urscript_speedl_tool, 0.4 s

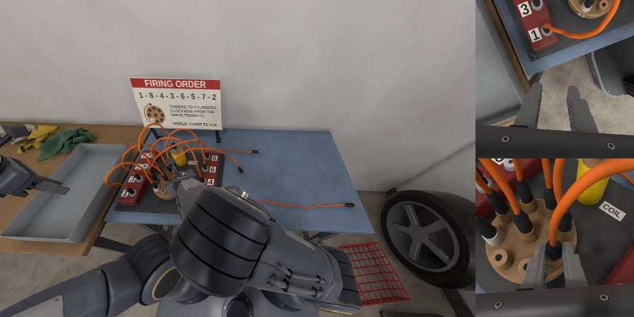R -252 588 334, -47 71 53, 74 -1 67, 16. L -484 389 197, 10 98 18, 88 0 -48, 28. Base. Head 3 53. Camera 700, 0 80 60, 100 0 0

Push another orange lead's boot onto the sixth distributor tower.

speedl(in_tool([-0.006, -0.001, 0.005, 0.01, -0.02, 0.01]), a=5) # right
rq_move(189) # right
speedl(in_tool([0.000, 0.001, -0.001, 0.00, 0.00, 0.00]), a=5) # left
rq_move(189) # left
set_base([0.000, 0.000, 0.000])
set_head([0.00, 0.00])
